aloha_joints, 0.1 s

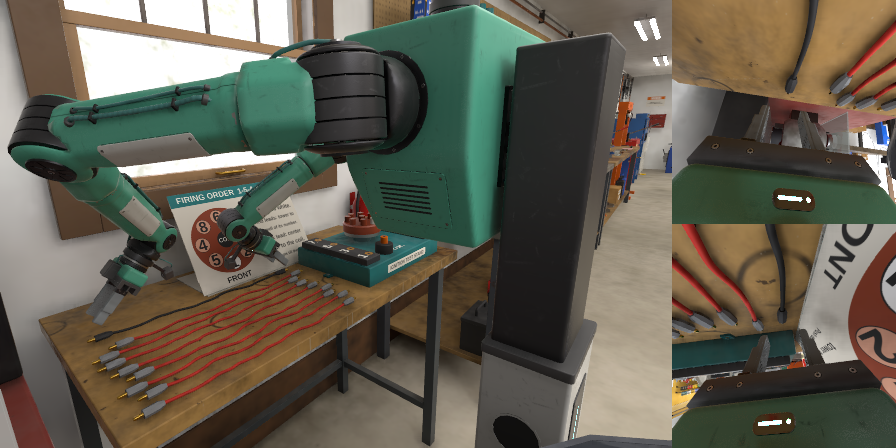R joints 82 -7 -126 60 81 -97 -24, 620 -56 53, 6 -72 -70, 100 10 -1, 44. L joints 86 35 -125 79 62 -85 -37, 645 426 62, 4 69 -72, -100 5 -1, 44. Torso joints 773. Base. Camera -236 604 446, 66 -71 -26, -74 -67 -3
[1.500, 0.618, -2.183, 1.383, 1.077, -1.491, -0.638, 0.40, 1.426, -0.127, -2.197, 1.040, 1.406, -1.700, -0.427, 0.40, 0.773, 0.000, 0.000, 0.000]

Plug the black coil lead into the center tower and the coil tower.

[1.472, 0.599, -2.184, 1.357, 1.068, -1.488, -0.624, 0.25, 1.408, -0.127, -2.198, 1.023, 1.397, -1.683, -0.432, 0.27, 0.773, 0.000, 0.000, 0.000]
